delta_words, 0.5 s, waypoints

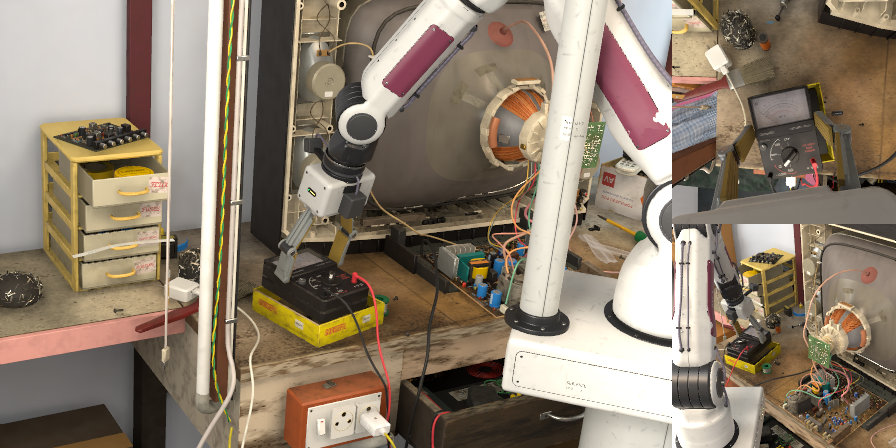R 13 705 1607, -20 96 21, 73 0 68, 99. Camera 1556, 3 37 93, 100 -7 0

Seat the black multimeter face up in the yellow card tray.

R left 1 down 32 away 1 tipnear 2 tipright 2 close 10
